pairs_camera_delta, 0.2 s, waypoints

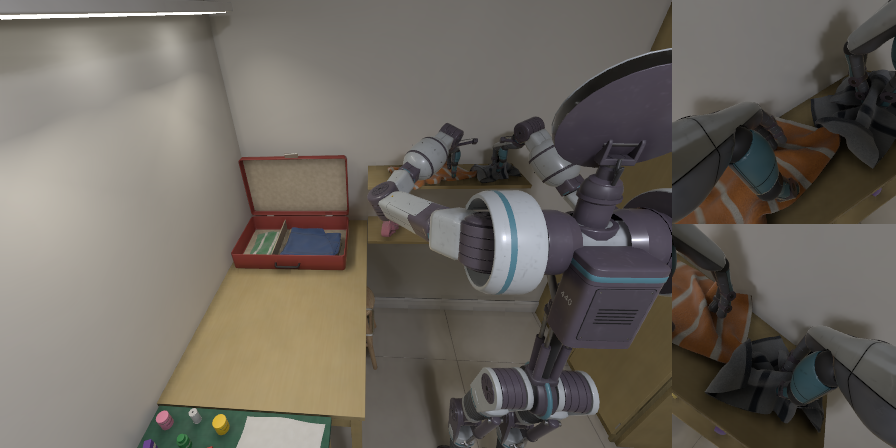R 770 -267 1495, 6 82 57, -5 -57 82, 0, tips 21 48 154, 29 68 155, 6 69 152. L 571 -263 1526, 20 81 56, -22 59 -78, 67, tips 21 -14 154, 29 -102 155, 5 -102 154. Base. Camera 1056, -6 -83 -56

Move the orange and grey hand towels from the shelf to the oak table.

R: position x=+0 y=+0 z=+0 thumb thumb_x=+4 thumb_y=+28 thumb_z=-12 index index_x=+0 index_y=-21 index_z=-9 middle middle_x=+0 middle_y=-4 middle_z=-2 | L: position x=+1 y=+10 z=+7 rotation rx=+0.1 ry=+0.1 rz=+0.1 grip=+1 thumb thumb_x=+0 thumb_y=+0 thumb_z=+0 index index_x=+0 index_y=+0 index_z=+0 middle middle_x=+0 middle_y=+0 middle_z=+0 | base forward=+0 left=+0 turn_left=+0.0
